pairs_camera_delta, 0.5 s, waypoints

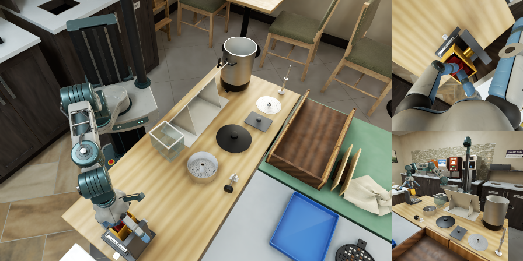R -261 301 883, 1 63 78, -57 64 -51, 0, tips 0 -9 157, 127 0 136, 0 9 157, -122 0 139. Base. Camera 1862, 1 -62 -78

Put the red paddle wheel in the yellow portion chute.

position x=+0 y=+11 z=+13 rotation rx=-0.2 ry=+0.0 rz=+0.0 thumb thumb_x=+0 thumb_y=+2 thumb_z=-1 index index_x=+0 index_y=+0 index_z=+0 middle middle_x=+0 middle_y=-4 middle_z=-2 ring ring_x=+0 ring_y=+0 ring_z=+0 | base forward=+0 left=+0 turn_left=+0.0
